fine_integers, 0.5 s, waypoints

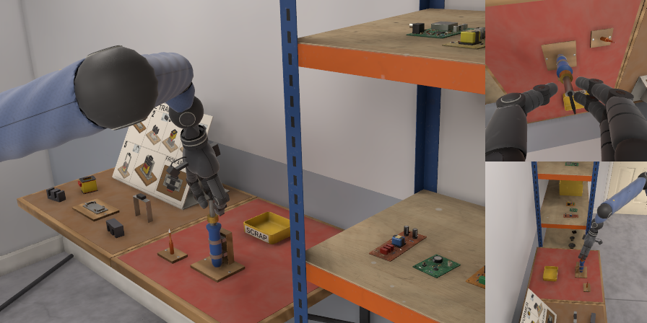R 699 -284 182, 25 16 -96, -3 99 15, 30, tips 0 -27 176, 15 26 178, -15 25 178. Base. Camera 90 -1566 800, 45 83 -34, 86 -50 -7
69875,-28387,18213,-178,28794,2275,2967,0,-2666,17604,1517,2579,17824,-1517,2525,17812,0,0,0

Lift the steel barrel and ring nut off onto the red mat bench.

69906,-28407,18777,3898,27774,2921,2963,0,-2590,17596,1517,2576,17830,-1517,2556,17822,-1,-5,-2
